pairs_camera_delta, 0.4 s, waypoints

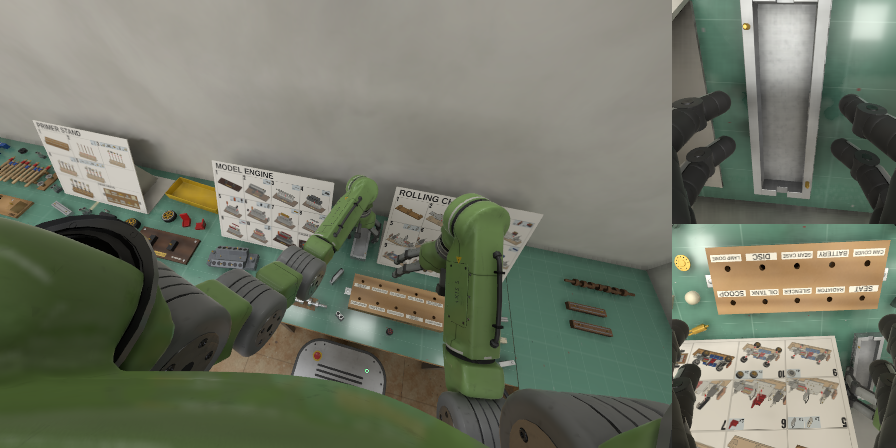R 227 127 612, 0 52 85, -97 -22 13, 126, tips 18 -74 147, 18 74 147, -18 74 147, -18 -74 147. L 98 39 917, 9 55 83, -96 -17 21, 74, tips 18 46 147, 18 -45 147, -18 -45 147, -18 45 147. Base. Camera 846, 0 -52 -85

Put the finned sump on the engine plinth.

R: position x=+0 y=+0 z=+0 | L: position x=+2 y=+12 z=+21 rotation rx=+0.7 ry=-0.6 rz=-0.1 grip=+1 thumb thumb_x=+0 thumb_y=+0 thumb_z=+0 index index_x=+0 index_y=-1 index_z=+0 middle middle_x=+0 middle_y=-1 middle_z=+0 ring ring_x=+0 ring_y=+1 ring_z=+0 | base forward=+0 left=+0 turn_left=+0.0
